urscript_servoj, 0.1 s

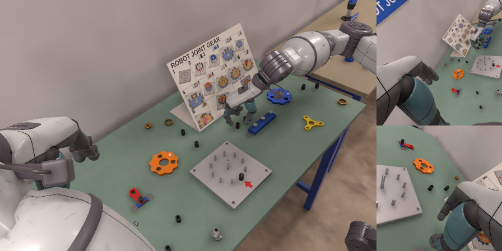R joints 124 48 -79 121 67 -72 46, 698 -61 75, 0 -1 -100, 87 49 0, 20, tips 22 30 153, 22 86 154, 9 54 93. L joints 149 60 -57 61 104 -115 -35, 669 560 479, 0 0 -100, -61 79 0, 119, tips 21 14 152, 30 -130 154, 6 -130 154. Torso joints 280. Base. Camera 380 644 820, 45 -56 -70, -83 -55 -9
servoj([2.1572, 0.8327, -1.3780, 2.1077, 1.1754, -1.2636, 0.8002]) # right
rq_move(212) # right
set_thumb([0.022, 0.030, 0.153]) # right
set_index([0.022, 0.086, 0.154]) # right
set_middle([0.009, 0.054, 0.093]) # right
servoj([2.6058, 1.0423, -0.9876, 1.0711, 1.8134, -2.0084, -0.6040]) # left
rq_move(0) # left
set_thumb([0.021, 0.014, 0.152]) # left
set_index([0.030, -0.130, 0.154]) # left
set_middle([0.006, -0.130, 0.154]) # left
set_torso([0.280])
set_base([0.000, 0.000, 0.0000])

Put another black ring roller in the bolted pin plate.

servoj([2.1196, 0.8824, -1.3762, 2.0759, 1.1753, -1.2144, 0.7188]) # right
servoj([2.6060, 1.0424, -0.9879, 1.0680, 1.8125, -2.0092, -0.6069]) # left
set_base([0.000, 0.000, -0.0002])
